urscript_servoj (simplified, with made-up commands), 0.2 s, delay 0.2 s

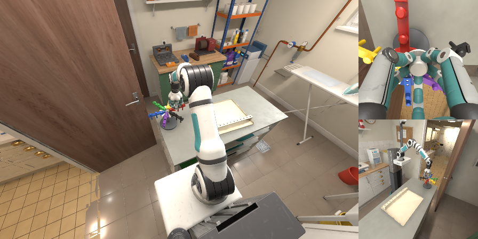R joints 9 42 83 0 55 -136, 674 -91 241, 0 0 -100, -61 79 0, 26, tips 0 -21 146, 20 -7 146, 12 17 146, -12 17 146, -20 -6 145. Torso joints 842. Base. Camera 13 157 933, 58 -25 -78, -39 -92 0
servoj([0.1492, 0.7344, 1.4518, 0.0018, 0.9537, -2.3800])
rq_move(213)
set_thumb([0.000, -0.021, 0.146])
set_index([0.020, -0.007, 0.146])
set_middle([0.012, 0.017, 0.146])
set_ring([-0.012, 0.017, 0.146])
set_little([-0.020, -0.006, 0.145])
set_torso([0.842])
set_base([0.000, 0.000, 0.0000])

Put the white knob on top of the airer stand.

servoj([0.0645, 0.7747, 1.3628, 0.0063, 1.0040, -2.8036])
rq_move(237)
set_thumb([0.000, -0.008, 0.139])
set_index([0.005, -0.001, 0.137])
set_middle([0.003, 0.002, 0.137])
set_ring([-0.002, 0.003, 0.137])
set_little([-0.007, -0.002, 0.139])
set_base([0.000, 0.000, 0.0002])
